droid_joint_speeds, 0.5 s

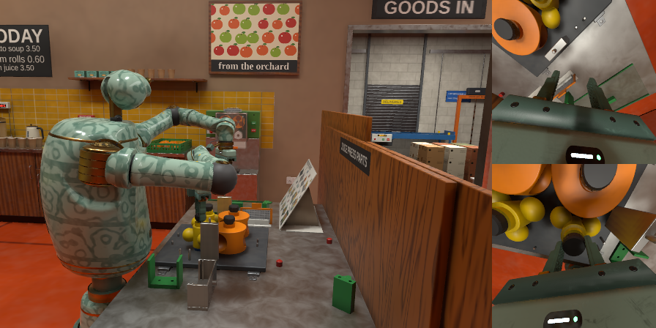R joints 88 7 -89 112 -134 114 53, 322 32 1016, 1 0 -100, 25 -97 1, 39. L joints 131 55 -126 109 -102 95 -143, 443 303 1102, 0 0 -100, -34 94 0, 53. Torso joints 374. Base. Camera 266 -1201 1418, 17 97 -17, 98 -17 2

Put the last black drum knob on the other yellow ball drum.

[-0.21, -0.01, 0.18, 0.00, -0.32, 0.34, 1.76, 0.74, 0.00, 0.00, 0.00, 0.00, 0.00, 0.00, 0.00, 0.52, 0.000, 0.000, 0.000, 0.000]
